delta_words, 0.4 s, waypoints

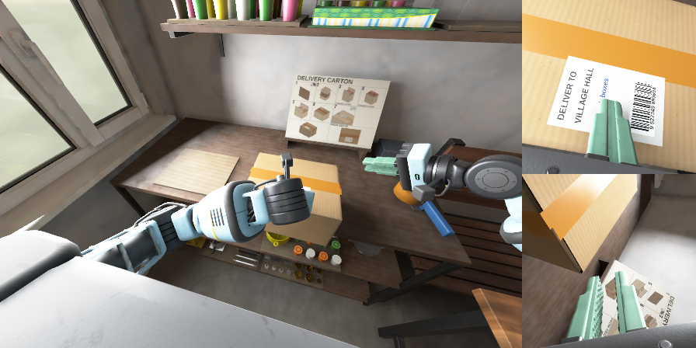R 297 317 354, -56 48 68, -53 -84 15, 14. L 83 404 319, 18 74 65, 96 0 -27, 0. Base. Head 15 45. Camera 590, 0 71 71, 100 0 0

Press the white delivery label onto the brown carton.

R right 1 away 1 tipaway 0 open 48 L left 32 up 42 away 21 ccw 1 open 40 B500500500 E499500
